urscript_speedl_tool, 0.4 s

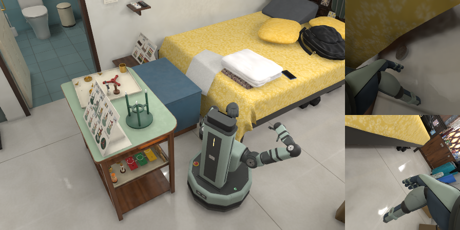R 853 1588 1467, 0 100 1, 76 -1 65, 81, tips 13 -10 103, 18 89 104, 3 90 105, -11 90 102. L 309 2005 1878, 1 100 -1, -34 0 -94, 80, tips 12 7 104, 20 -85 106, 5 -86 105, -8 -34 56. Base. Camera 2032, -1 67 74, 100 2 0

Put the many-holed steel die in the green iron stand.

speedl(in_tool([0.000, 0.000, 0.000, 0.00, 0.00, 0.00]), a=5) # right
rq_move(0) # right
set_thumb([0.000, 0.000, 0.000]) # right
set_index([0.000, 0.000, 0.000]) # right
set_middle([0.000, 0.000, 0.000]) # right
set_ring([0.000, 0.000, 0.000]) # right
speedl(in_tool([0.022, -0.105, -0.033, 0.09, 0.37, -0.49]), a=5) # left
rq_move(3) # left
set_thumb([0.000, 0.000, 0.000]) # left
set_index([0.000, 0.000, 0.000]) # left
set_middle([0.000, 0.000, 0.000]) # left
set_ring([0.000, 0.000, 0.000]) # left
set_base([0.000, 0.000, 0.000])
